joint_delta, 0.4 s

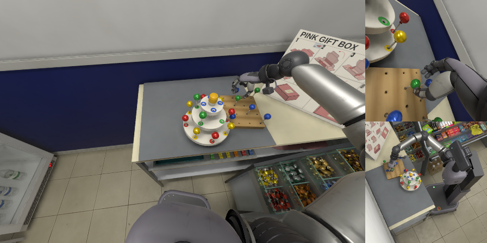R joints 108 55 76 85 -64 -58 -26, 566 -170 115, 0 0 -100, 62 78 0, 34, tips 12 16 104, 20 62 105, 5 63 105, -8 34 55. Torso joints 711. Base. Head 9 56. Camera 121 9 511, 55 9 -83, 16 -99 0

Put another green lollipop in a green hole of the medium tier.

R500502498503497504501501t500500500i500500500m500500500r500500500 B500500500
